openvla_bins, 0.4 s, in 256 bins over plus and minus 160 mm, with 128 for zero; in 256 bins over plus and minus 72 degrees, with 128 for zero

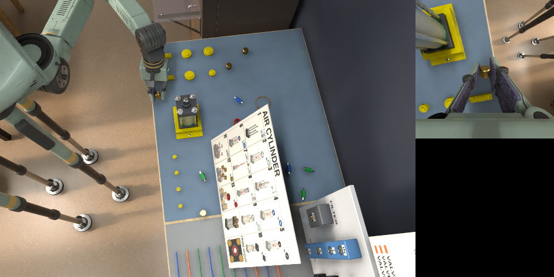R -172 -152 1165, -4 56 83, -100 -6 0, 20. Base. Camera 1938, 2 -33 -95

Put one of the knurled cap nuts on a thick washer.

128 127 129 103 124 114 25 128 128 128
